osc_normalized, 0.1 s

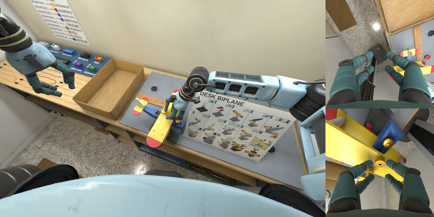R 403 -8 214, -10 37 -92, -97 -26 0, 28, tips 19 -22 131, 19 22 132, -19 21 131, -19 -21 131. L 359 356 416, 0 0 -100, 80 -60 0, 26, tips 19 21 131, 19 -21 131, -19 -21 131, -19 21 131. Base. Head 5 57. Camera 123 6 693, 54 4 -84, 8 -100 0

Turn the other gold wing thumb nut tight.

[-0.012, -0.015, 0.002, 0.001, 0.000, 0.339, 0.51, 0.000, 0.000, 0.000, 0.000, 0.000, 0.000, 0.000, 0.000, 0.000, 0.000, 0.000, 0.000, 0.000, 0.000, 0.000, 0.000, 0.000, 0.000, 0.53, 0.000, 0.000, 0.000, 0.000, 0.000, 0.000, 0.000, 0.000, 0.000, 0.000, 0.000, 0.000, 0.000, 0.000, 0.000, 0.000, 0.000]
